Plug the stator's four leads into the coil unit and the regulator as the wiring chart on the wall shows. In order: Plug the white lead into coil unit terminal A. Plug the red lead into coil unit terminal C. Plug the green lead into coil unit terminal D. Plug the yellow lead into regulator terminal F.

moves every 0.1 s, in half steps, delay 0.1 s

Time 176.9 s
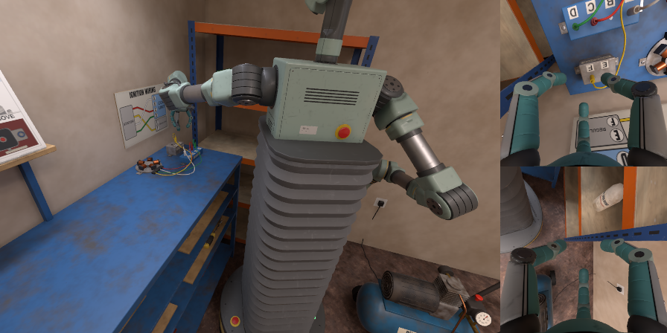C529 R629648476470580552568479570059t500462646i532519647m468519647e649586376 L414606544499600500501500400061t500538646i533481647m467481647e428553475

L580430430519500521500
L584456423523500528500
L591470415529500533500
L598476411532500536500
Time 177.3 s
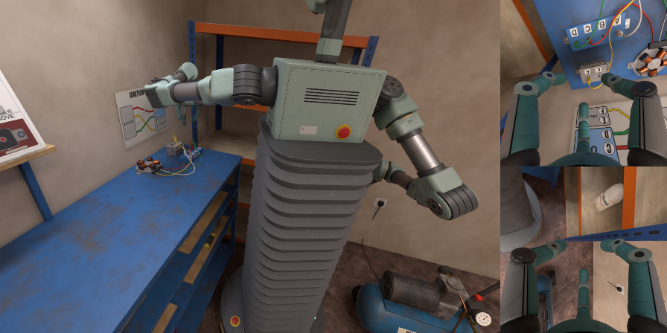C529 R628648475470580553568479570059t500462646i532519647m468519647e649586376 L425595535488599510501510400061t500538646i533481647m466481647e420549463

L592480417532500533500
L581482428529500527500
L557486452520500519500
L533492471
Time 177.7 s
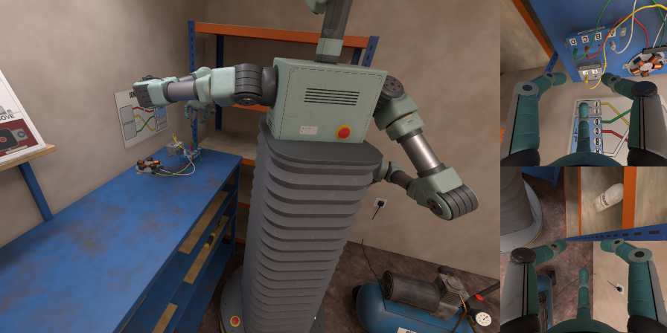C529 R629648475470580553568479570059t500462646i532519647m468519647e649586376 L437593524471592525498526403061t500538647i533481647m466481647e415547452

hold
L505496494
hold
hold
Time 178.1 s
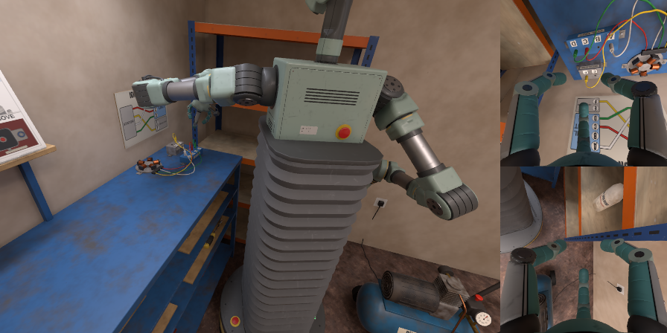C529 R629648476470580552568479570059t500462646i532519647m468519647e649586376 L440592521468591528497529404061t500538647i533481647m466481647e414547451

hold
hold
hold
hold
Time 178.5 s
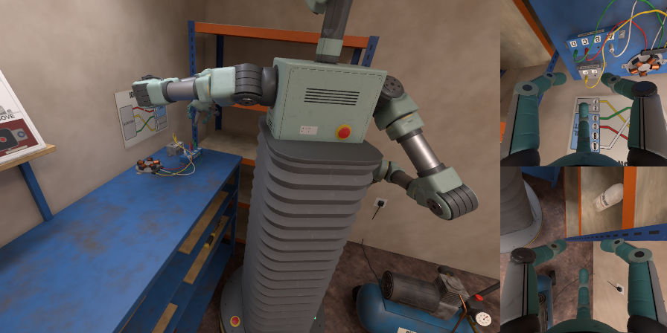C529 R629648475470580552568479570059t500462646i532519647m468519647e649586376 L440592521468591528497528404061t500538647i533481647m466481647e414547451

hold
hold
hold
hold
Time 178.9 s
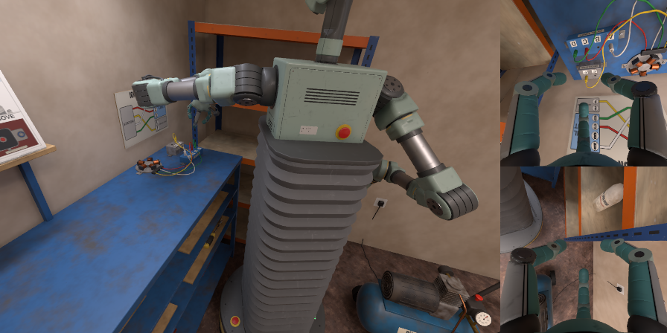C529 R629648475470580552568479570059t500462646i532519647m468519647e649586376 L440592521468591528497528404061t500538647i533481647m466481647e414547451

done
